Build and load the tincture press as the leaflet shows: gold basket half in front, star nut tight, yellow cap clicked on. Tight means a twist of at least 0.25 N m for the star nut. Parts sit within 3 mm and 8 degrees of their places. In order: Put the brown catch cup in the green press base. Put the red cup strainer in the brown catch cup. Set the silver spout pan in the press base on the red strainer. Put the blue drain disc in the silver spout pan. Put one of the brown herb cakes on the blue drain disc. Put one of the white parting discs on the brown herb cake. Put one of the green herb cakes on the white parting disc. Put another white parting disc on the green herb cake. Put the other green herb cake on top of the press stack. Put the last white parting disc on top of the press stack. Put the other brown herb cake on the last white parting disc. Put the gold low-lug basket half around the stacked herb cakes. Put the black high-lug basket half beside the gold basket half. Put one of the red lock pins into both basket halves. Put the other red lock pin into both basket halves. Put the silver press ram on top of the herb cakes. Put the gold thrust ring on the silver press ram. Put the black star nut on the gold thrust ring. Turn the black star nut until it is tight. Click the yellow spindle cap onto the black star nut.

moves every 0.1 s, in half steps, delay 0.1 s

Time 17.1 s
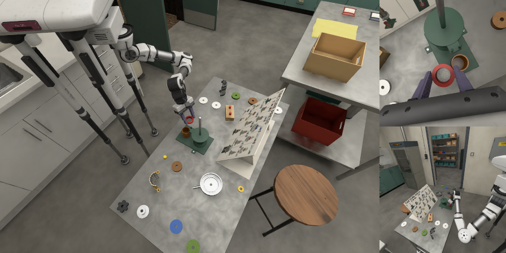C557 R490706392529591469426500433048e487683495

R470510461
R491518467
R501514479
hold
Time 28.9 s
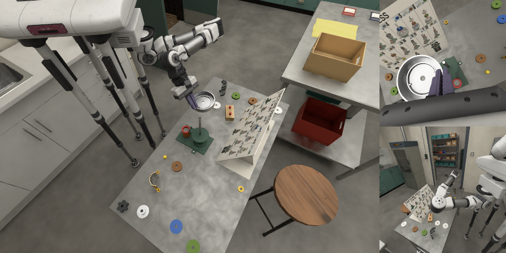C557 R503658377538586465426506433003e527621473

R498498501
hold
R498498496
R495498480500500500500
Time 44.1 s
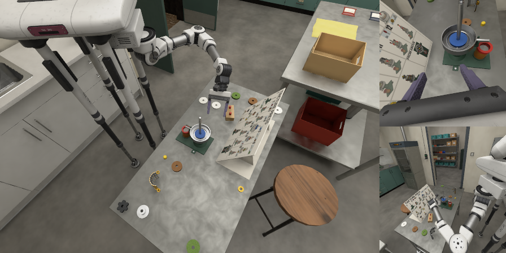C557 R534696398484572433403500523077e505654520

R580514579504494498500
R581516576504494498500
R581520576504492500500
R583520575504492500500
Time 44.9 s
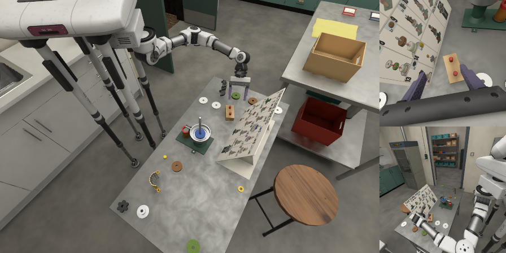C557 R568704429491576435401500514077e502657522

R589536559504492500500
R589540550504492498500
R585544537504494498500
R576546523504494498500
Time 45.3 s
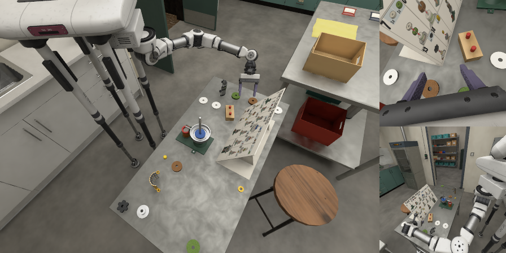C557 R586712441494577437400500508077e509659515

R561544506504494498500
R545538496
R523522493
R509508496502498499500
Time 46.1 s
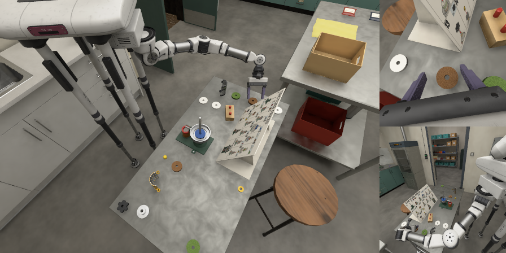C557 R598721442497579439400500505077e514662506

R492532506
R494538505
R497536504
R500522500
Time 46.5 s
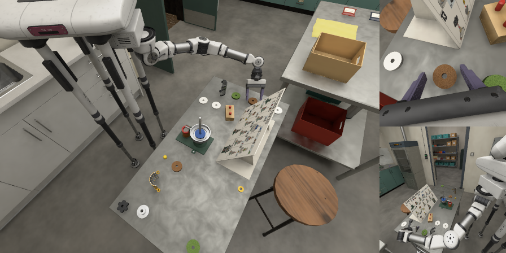C557 R597727443497579439400500505077e513665506

hold
hold
R500500500500500500471
hold
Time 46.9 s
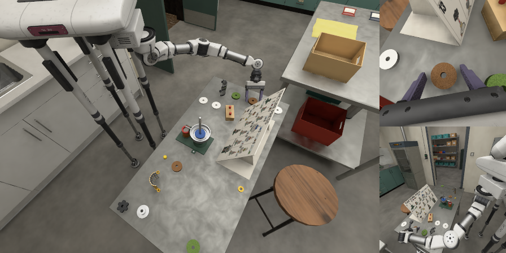C557 R597729443497579439400500505077e513665505

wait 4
R500500500500500500492
hold
hold
R497474499
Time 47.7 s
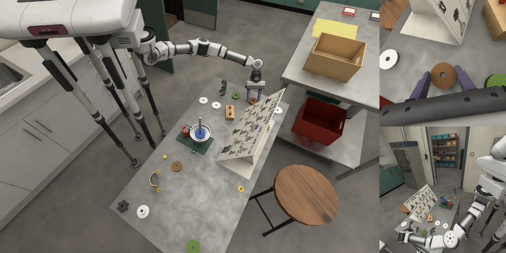C557 R597729443497579439400500505055e513665505

R494446496
R486422489
R473416480
R457414467
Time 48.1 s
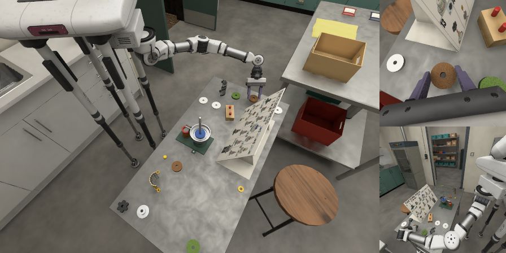C557 R595717442497579439400500505055e512659511

R446416457
R436420451
R431424445e484458528
R426432443e484456526
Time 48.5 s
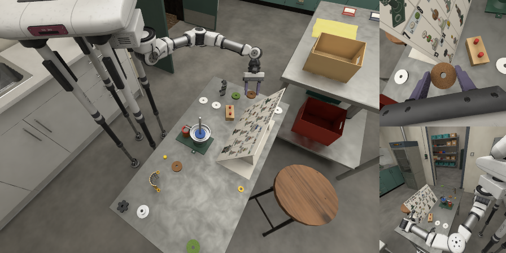C557 R583700433498579439400501505055e508651518

R424436439
R421440438
R420442436
R419446435
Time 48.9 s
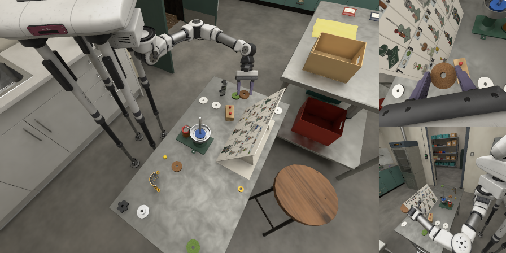C557 R568687420498579438400501505055e506642521

R419448435
R418450435501502502500
R417452434
R416456432
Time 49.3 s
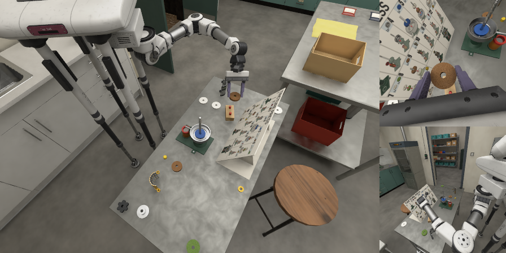C557 R551676407497579439400500505055e507633520

R416458432
R416460432
R415462430500500500500
R416464427
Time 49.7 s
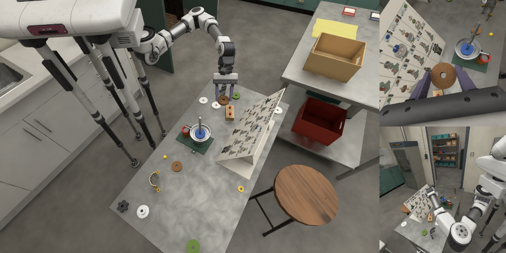C557 R534667392497579439400500505055e510623514

R419468430
R432478442
R448486456
R473494476
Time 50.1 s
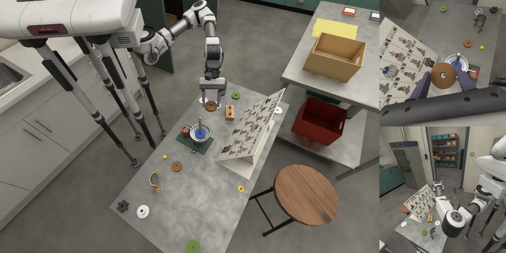C557 R518661379497579439400500505055e513613504

R491498491
hold
hold
R487500486
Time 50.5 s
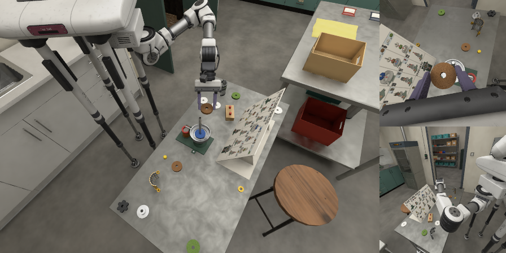C557 R516661377497579438400500505055e514613503

R474502473
R467504469
R472506474
R476510478
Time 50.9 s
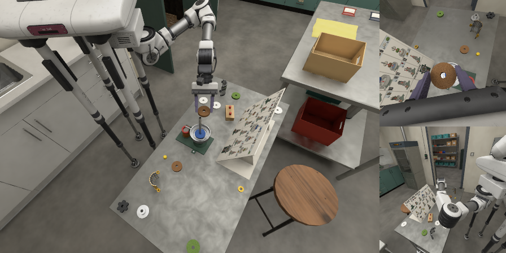C557 R511661372497579438400500505055e516609498

R483516484
R491522491
R498524496
R500524500
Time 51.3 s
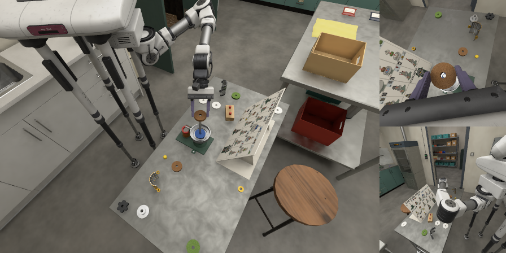C557 R508665369497579438400500505055e517609495

R501528502
R500542500
R502560499
R502574499
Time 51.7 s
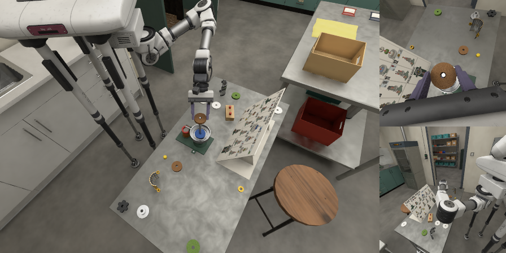C557 R508672369497579438400500506055e518611494

R503582501
R503584501
R503584501
R503574501500498500500
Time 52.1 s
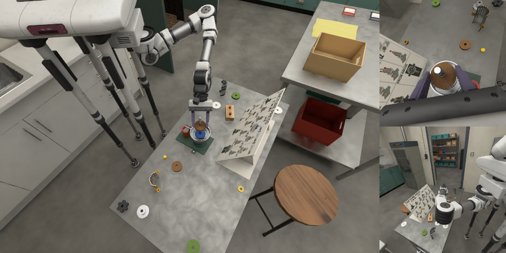C557 R508689369497579438400500506055e522619491

R502564499
R502546499
R503530501500500500514
R503514501500500500512
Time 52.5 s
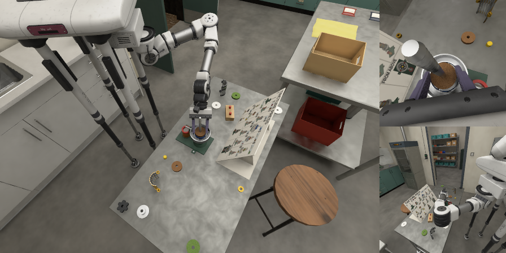C557 R508701369497579438400500505055e524626490

hold
hold
hold
hold
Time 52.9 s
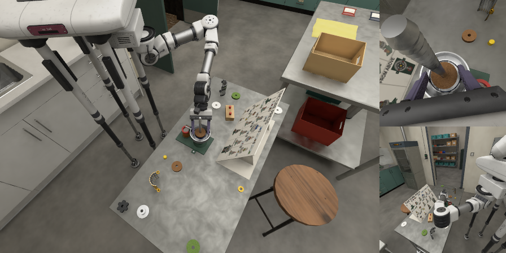C557 R508702369497578438400500505067e524626490

R500500500
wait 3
R500476500
R501456502
R506460517
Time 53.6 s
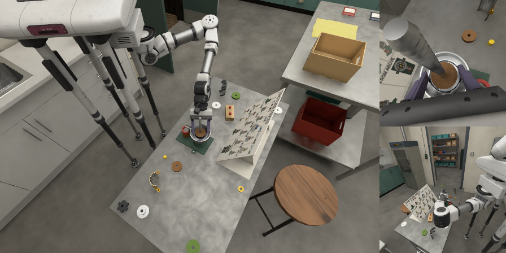C557 R508699369497578438400500505067e523623491

R517478536502500499500
R535490559504498500500
R551492578506496499510
R562494586506494499500
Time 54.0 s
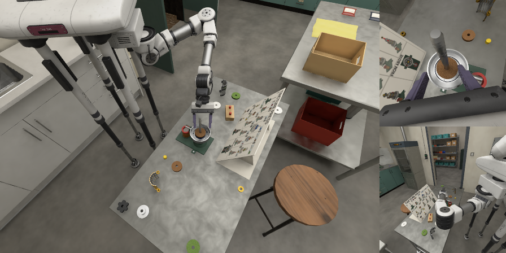C557 R513695378498580440400500504067e517619501

R569498587507494501500
R574502584505492502500
R579504580504492500500
R581504576504490500500
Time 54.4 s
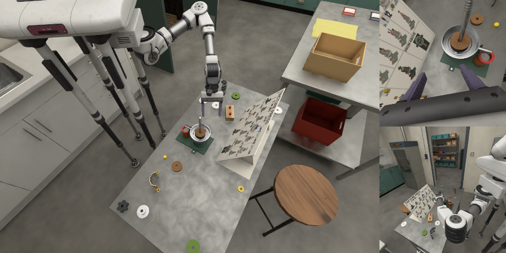C557 R528694396501582443400500499077e508621516

R584506573504488500500
R585508570504486500500
R587508569504486500500
R590508567504486500500
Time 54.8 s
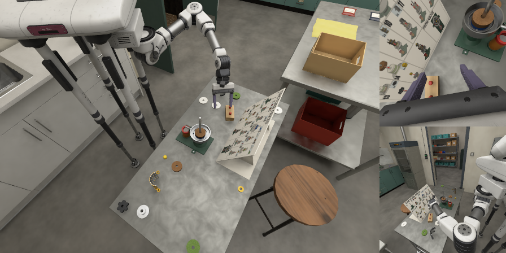C557 R545696411505584446400500490077e503624522

R593510564503484501500
R594514561502480499500
R595514558502480499500
R598516555502478499500
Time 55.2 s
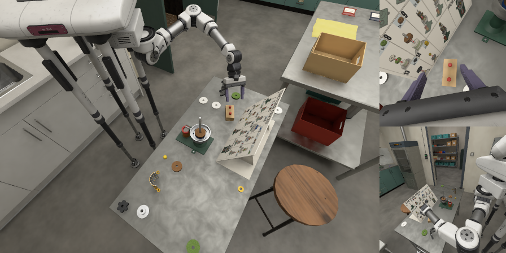C557 R564698424511585448402500478077e502629524

R600518551500476500500
R603520543499474498500
R604522536499472498500
R606524526499470498500
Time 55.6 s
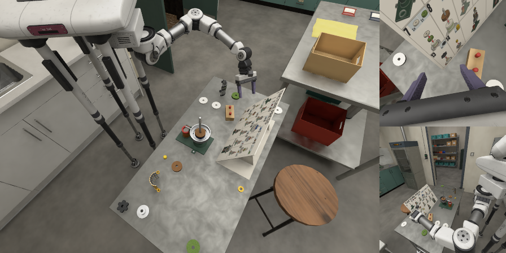C557 R585702434520585451407500462077e507633520

R608528517496468497500
R607532501496466495500
R605536491496466495500
R602538477496464495500
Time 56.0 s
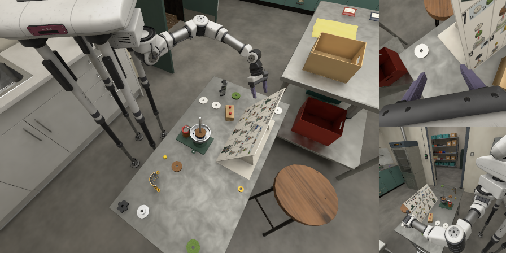C557 R607709437531583455418500442077e515639509

R599540465495462494500
R593540453497462493500
R586540447497466493500
R569534449497472493500
